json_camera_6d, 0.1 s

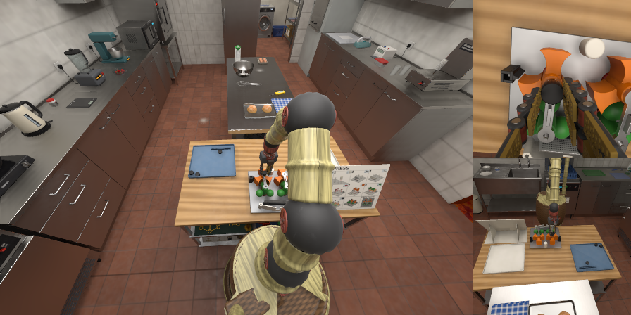R 177 89 991, 0 63 78, 98 -14 11, 30. Base. Camera 1792, 0 -63 -78
{"arm": {"position": [0.177, 0.089, 0.991], "rotation": [-0.176, -0.765, 0.619, 0.984, -0.136, 0.111], "gripper": 0.030}, "base": [0.000, 0.000, 0.000]}

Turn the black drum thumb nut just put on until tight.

{"arm": {"position": [0.177, 0.089, 0.992], "rotation": [-0.169, -0.766, 0.620, 0.986, -0.131, 0.107], "gripper": 0.040}, "base": [0.000, 0.000, 0.000]}
